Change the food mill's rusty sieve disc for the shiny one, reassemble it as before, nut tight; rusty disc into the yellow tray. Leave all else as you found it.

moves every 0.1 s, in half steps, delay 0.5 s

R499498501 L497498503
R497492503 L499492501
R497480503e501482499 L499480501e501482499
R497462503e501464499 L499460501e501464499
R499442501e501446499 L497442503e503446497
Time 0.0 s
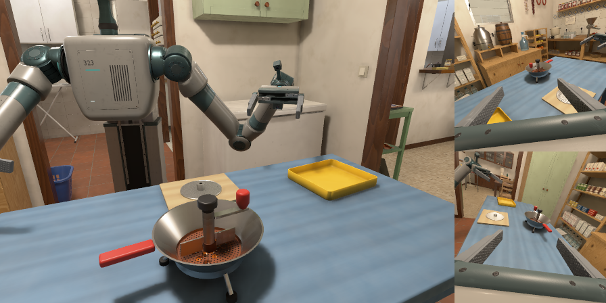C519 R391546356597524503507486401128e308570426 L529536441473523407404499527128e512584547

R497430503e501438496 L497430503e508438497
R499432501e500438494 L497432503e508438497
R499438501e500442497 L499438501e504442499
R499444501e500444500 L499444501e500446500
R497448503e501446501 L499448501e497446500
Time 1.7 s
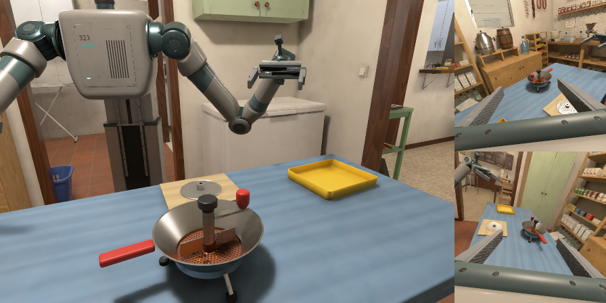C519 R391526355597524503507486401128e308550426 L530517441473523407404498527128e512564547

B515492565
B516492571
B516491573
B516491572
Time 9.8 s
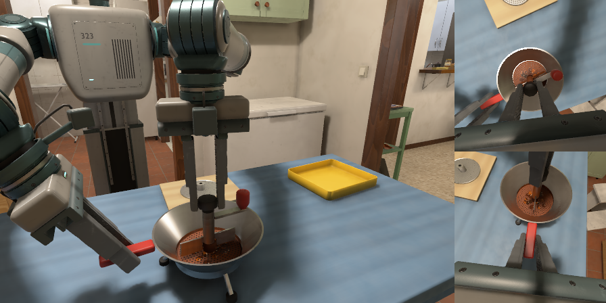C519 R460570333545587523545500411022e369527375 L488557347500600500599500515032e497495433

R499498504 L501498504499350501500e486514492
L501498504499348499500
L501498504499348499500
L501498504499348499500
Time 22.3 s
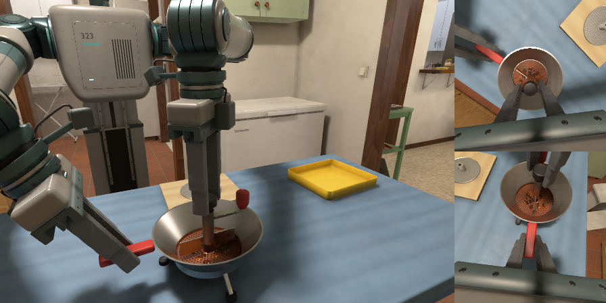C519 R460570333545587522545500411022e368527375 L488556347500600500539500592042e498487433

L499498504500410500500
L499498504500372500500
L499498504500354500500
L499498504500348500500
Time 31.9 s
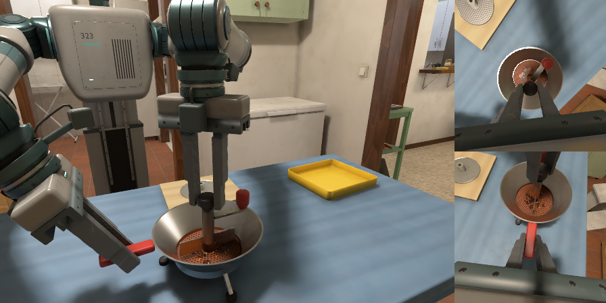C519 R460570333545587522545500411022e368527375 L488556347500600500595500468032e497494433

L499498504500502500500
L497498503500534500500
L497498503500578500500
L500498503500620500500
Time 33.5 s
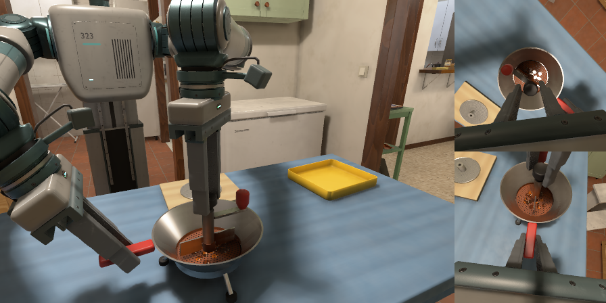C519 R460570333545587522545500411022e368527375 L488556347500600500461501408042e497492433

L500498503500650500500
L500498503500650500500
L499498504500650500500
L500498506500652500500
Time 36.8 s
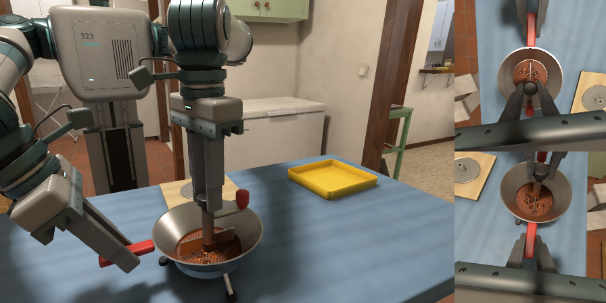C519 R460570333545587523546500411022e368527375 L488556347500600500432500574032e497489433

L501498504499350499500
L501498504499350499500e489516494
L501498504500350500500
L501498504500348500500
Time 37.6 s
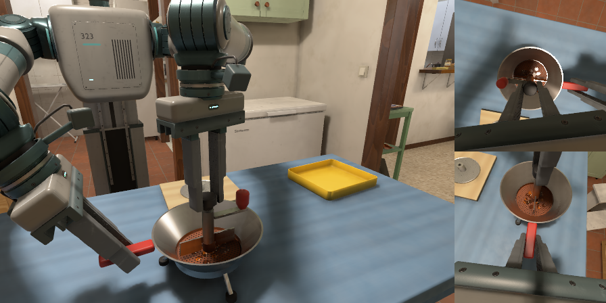C519 R460570333545587522545500411022e368527375 L488556347500600500434500425032e498491433

L501498504500348500500
L501498504500350500500
L501496504500382500500
L500494506500428500500
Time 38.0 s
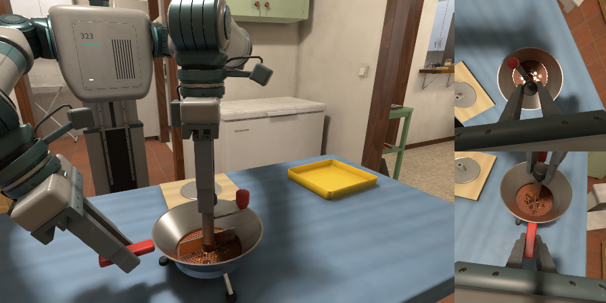C519 R460570333545587522545500411022e368527375 L488556347500600500511500401032e497493433

L500490506500468500500
L500486506
L500478506
L499470504e486490489
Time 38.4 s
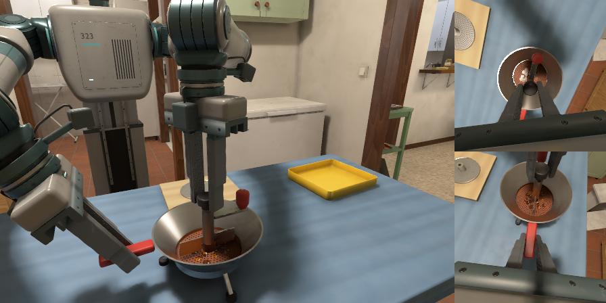C519 R460570333545587522545500411022e368527375 L488556347500600500581500442032e497494433

L499470504
hold
hold
hold
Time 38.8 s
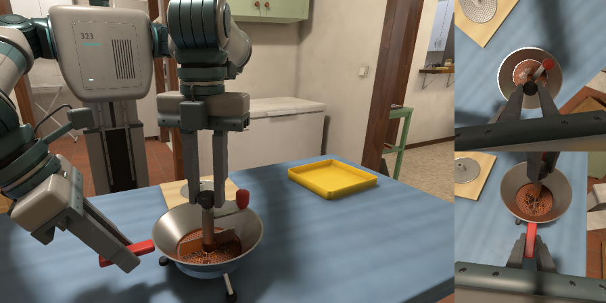C519 R460570333545587523546500411022e368527375 L489555347500600500595500470032e497494433

hold
hold
hold
L500496503
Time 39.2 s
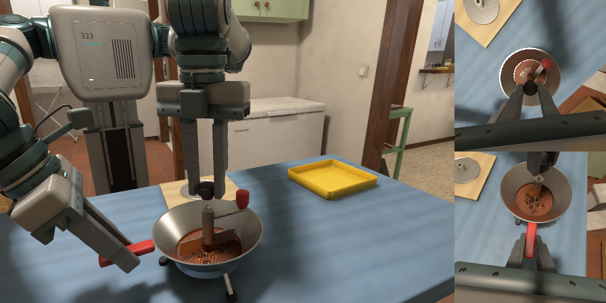C519 R460570333545587523546500411022e368527375 L488551347500600500595500470032e497493433

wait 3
R500498503500500500526 L501472507500502500500
L506448514500510500500
L523444539500536500500
L539466566500564500500
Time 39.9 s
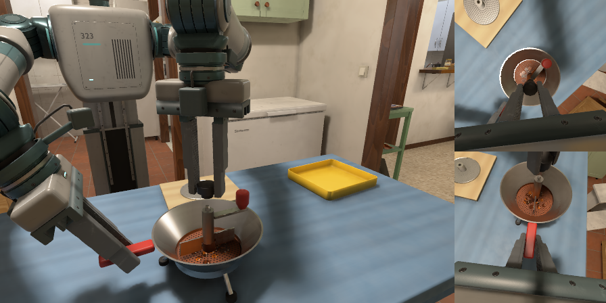C519 R460570333545587523546500411022e368527375 L488550347500600500595500470032e497493432

L554504590500586500500
L562538600501596501500
L563560604503600500500
R500492503 L563568604503602500500
R500468503 L562570603503602500500
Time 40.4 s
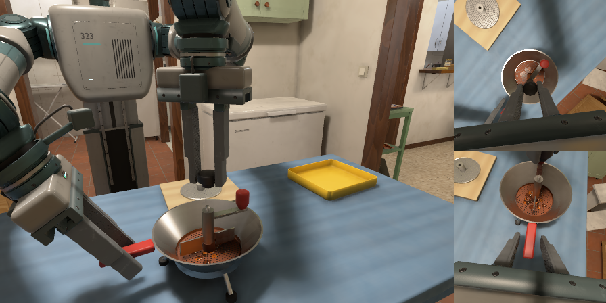C519 R460571332545587523546500411048e368527375 L489545349500600500594500465032e499490433

R506440508 L562568603501602501500
R530420521499500501500 L562570603501602501500
R560416536 L560572601501598501500
R591426550499500504500 L552584587501584501500
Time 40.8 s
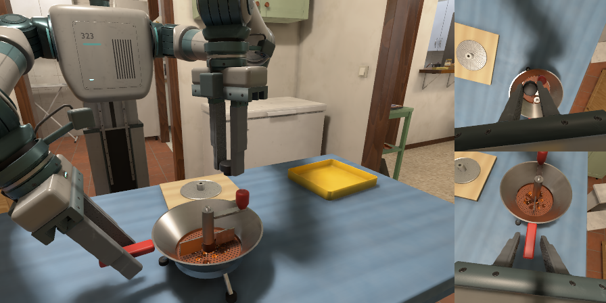C519 R460571333545587523546500411048e368527375 L499548363501600499566499425032e516495446

R604444557499502504500e598456520 L542596569500566500500
R597458553499502504500 L523600542500542500500
R580470545497502503500 L510592521
R547480529 L503570508
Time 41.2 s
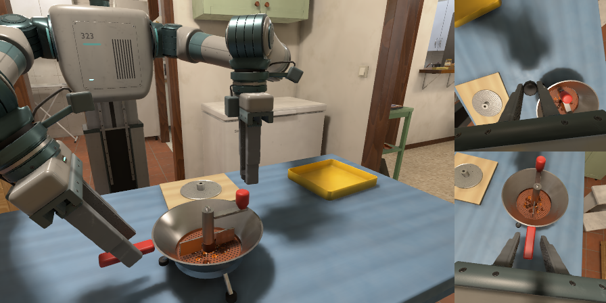C519 R461564333545587522545500411048e369524374 L509559378501600500515500401032e529502461

L497548503
L496526501
hold
L499502501
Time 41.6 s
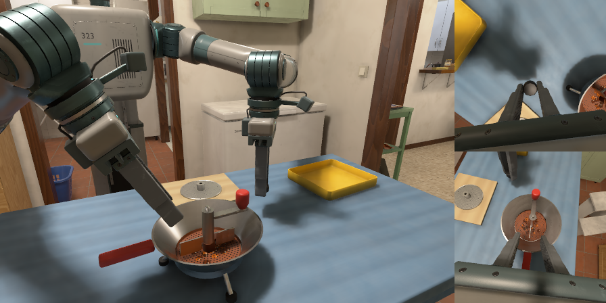C519 R477554341543588522545500411048e382517376 L517574390500600500474500403032e536508474

R499498501
hold
hold
hold
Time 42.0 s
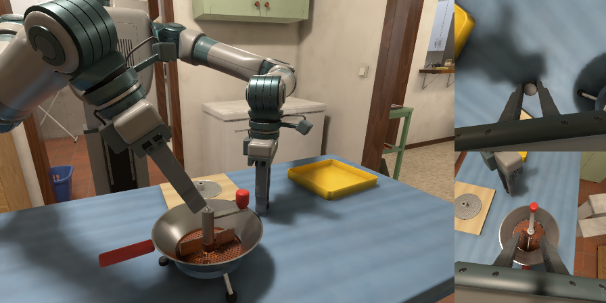C519 R483552344542588521544500410048e387515377 L517584391500600500471500404032e535513475

hold
R496498501
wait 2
R506520506
R517544511500498500500
R526564517
R528568517500498500500
R524558515
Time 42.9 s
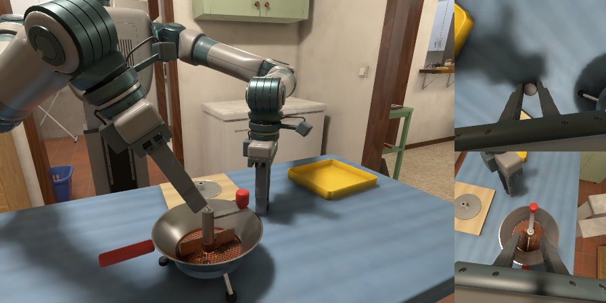C519 R483552344542588521545500410048e387515377 L517584391500600500471500404032e535513475

R518544513
R509526508
R503512506500500500460
R499502504500500500460
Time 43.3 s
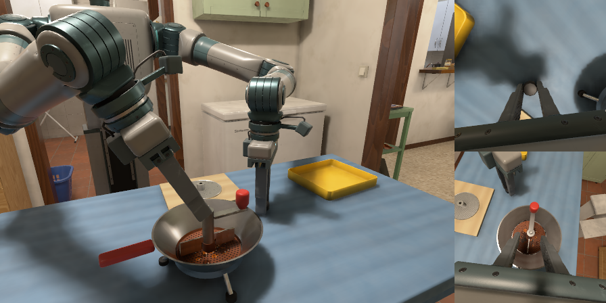C519 R485557345542588521545500411048e389517379 L517584391500600500471500404032e535513475

R497498503500500500461
hold
R499494501 L497498500500500500516
R497474500
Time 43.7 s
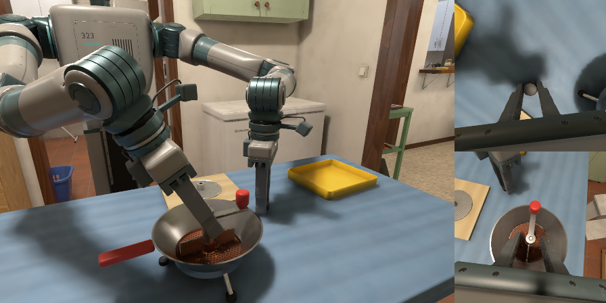C519 R489565347542588521546500411048e392519381 L517584391500600500471500404032e535513475

R497450500
R497424500
R497410503e511460491
R496406501e514456491
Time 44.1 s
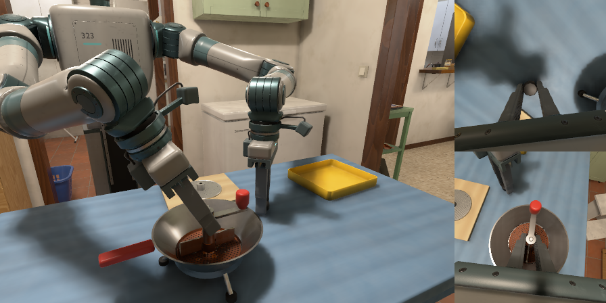C519 R489566347541588521546500411020e392519382 L517584391500600500471500404032e535513475

R496406501
R494400500
R487400499 L499492501
R455418486 L499468501
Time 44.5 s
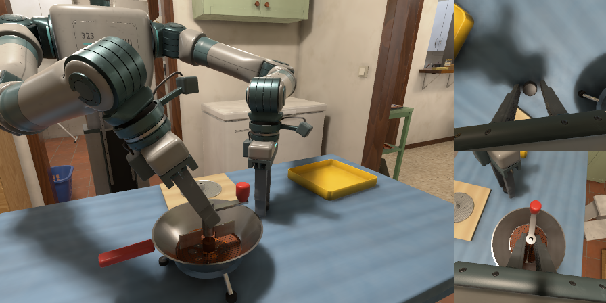C519 R490561347541588522546500411020e392517381 L517585391500600500471500404048e535513475

R418446472 L496436499499502499500
R387472458 L486404483496512499500
R371488454e412528467 L471386463490524496500
R367496453e409526470 L454392435484544493500
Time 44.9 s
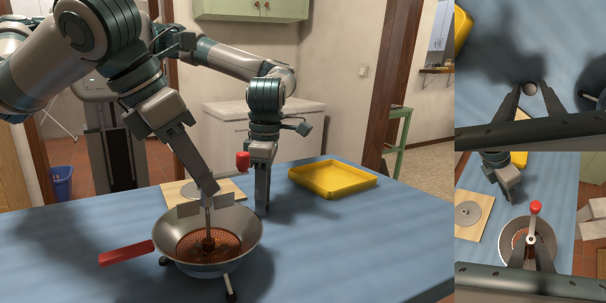C519 R489546347541589521546500411020e393510379 L517584391500600500471500404048e535513475

R367500453e398512467 L441408411477560489500
R370500453 L433426394473572485500
R371500454e392494470 L426436385470576479500
R387500461e406488475 L423440382470578476500
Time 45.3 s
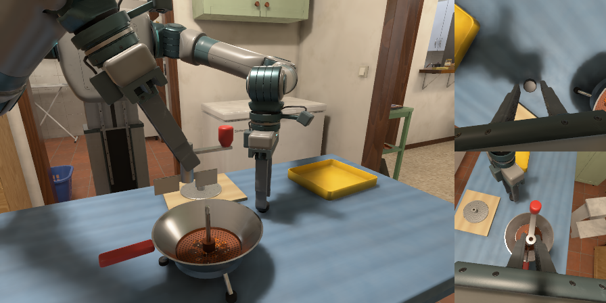C519 R480536344542589521545500411020e386508374 L517577391500600499470499405048e536510475

R409498470e425486482 L423440382470578473500
R443496481 L424442383471578469500
L428446387473572468500
L443474413477558472500
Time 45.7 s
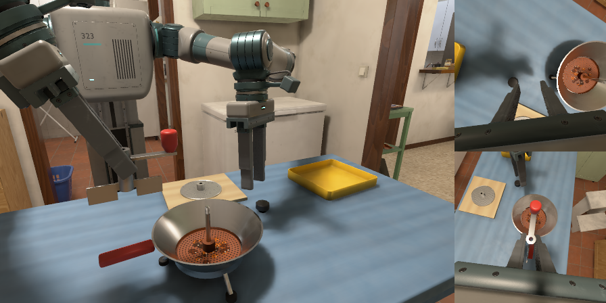C519 R459536336542588521545500411020e369511369 L509562378503599488444492417048e533502467

L461502439484540479500
L480516469
hold
L496504499
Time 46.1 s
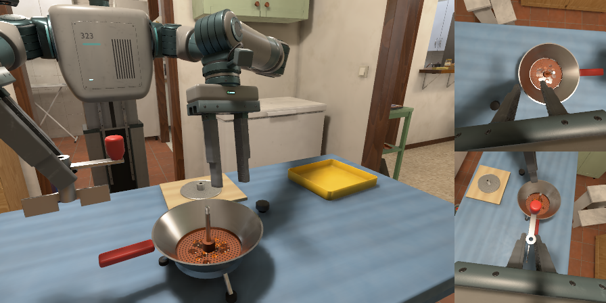C519 R443536330542588521545500411020e354510366 L497552359508595470414491450048e527497457

R499496504 L497500503497502500500
hold
hold
hold
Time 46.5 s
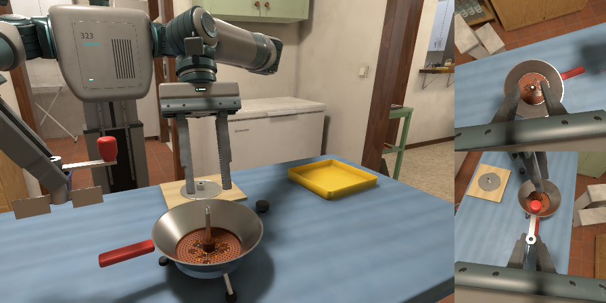C519 R442536330541588522546500411020e354510366 L489551347510591459403500476048e521496451

hold
hold
R501496504
hold
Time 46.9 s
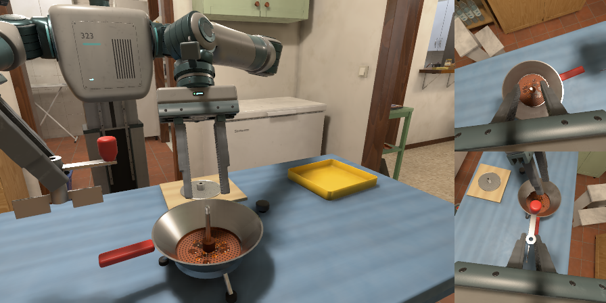C519 R442536330541588521546500411020e353510366 L489551347510590457403500477048e521497451

hold
L500524503
L500550503
L499578501
L500588500
L499590501
L500582503
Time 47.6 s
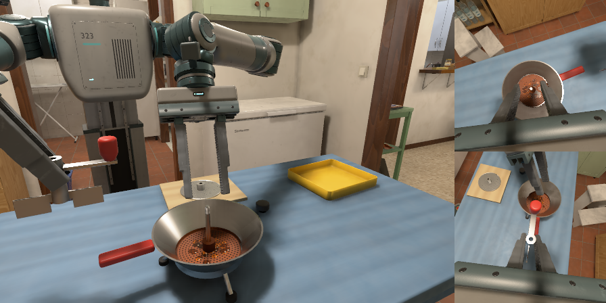C519 R442536330541588522546500411020e354510366 L489551347510590457403500477048e521497451

L500568503
L500550503
L500530503
hold
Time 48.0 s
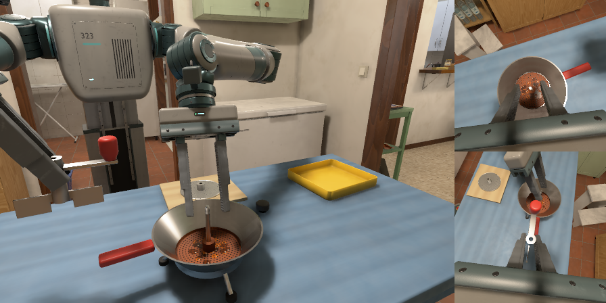C519 R442536330541588521546500411020e354510366 L489561346510590457403500477048e520502452

hold
L500498503500498500460
L500498503500498500460
L500498503500500500461
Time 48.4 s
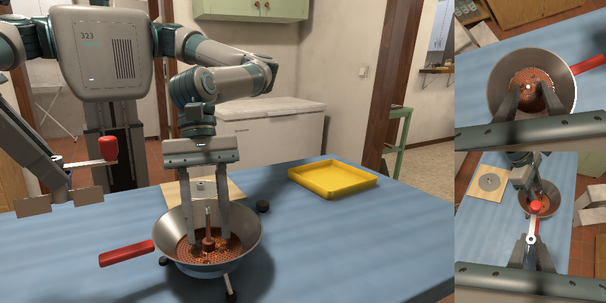C519 R442536330541588521546500411020e354510366 L489574346510590457403500477048e519509452

hold
L499492501
L499472501
L499444501
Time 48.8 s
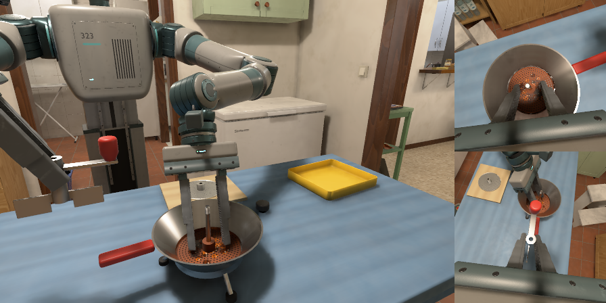C519 R442536330541588522546500411020e354510366 L489576346510590457403500477039e518510452

L500418503
L499406504
L500400503
L500400503
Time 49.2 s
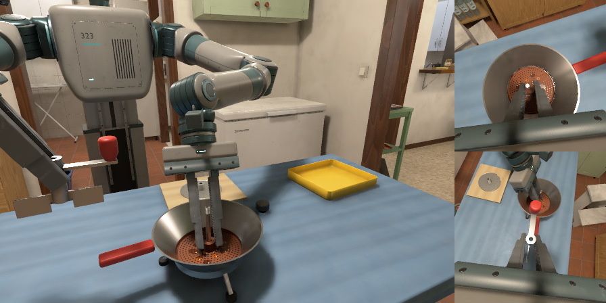C519 R442536330541588522546500411020e354510366 L489576346510590458403500477020e518510452

R500498503 L507396510500498500500
L517402522500496500500
L546434551501488501500
L574476576501482501500
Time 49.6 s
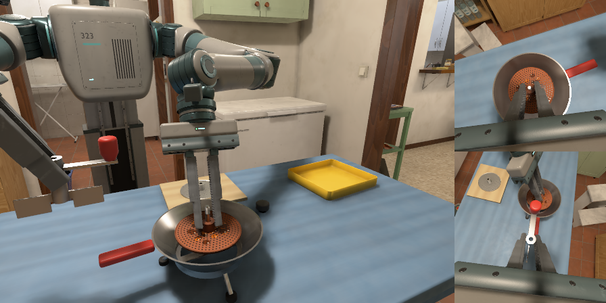C519 R442536330541588522546500411020e354510366 L489564346510590457403500477020e520505452

L597510595503478503500
L605526604504476501500e567512591
L606530607504476501500e563510593
L606530607503474500500
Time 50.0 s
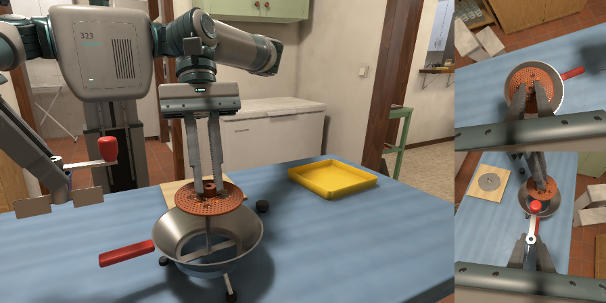C519 R442536330542588522546500411020e354510366 L490548348511590457403500476020e522497452

L606532607503474500500
L606532607503474500500
L606532607500474500500
L606530607500476500500
